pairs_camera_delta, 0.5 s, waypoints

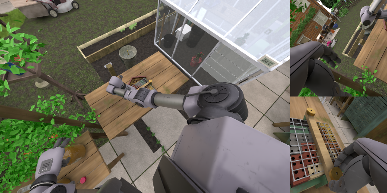R -122 -36 911, 0 36 93, 98 20 -7, 32, tips 15 22 125, 23 70 125, 5 68 125, -12 42 57, -28 39 51. L -377 259 470, -29 17 94, 18 98 -12, 72, tips 15 -4 124, 24 -90 126, 5 -90 125, -11 -40 66, -27 -38 59. Base. Head -60 69. Camera 954, 0 -36 -93

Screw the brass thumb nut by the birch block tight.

R: position x=+0 y=+0 z=-2 rotation rx=+0.0 ry=-3.4 rz=-8.6 grip=+4 thumb thumb_x=+0 thumb_y=-2 thumb_z=+0 index index_x=+0 index_y=+2 index_z=+0 middle middle_x=+0 middle_y=+4 middle_z=+0 ring ring_x=+0 ring_y=-2 ring_z=+8 little little_x=+0 little_y=-2 little_z=+7 | L: position x=+0 y=+0 z=+0 grip=-1 thumb thumb_x=+0 thumb_y=+0 thumb_z=+0 index index_x=+0 index_y=+0 index_z=+0 middle middle_x=+0 middle_y=+0 middle_z=+0 ring ring_x=+0 ring_y=+0 ring_z=+0 little little_x=+0 little_y=+0 little_z=+0 | base forward=+0 left=+0 turn_left=+0.0
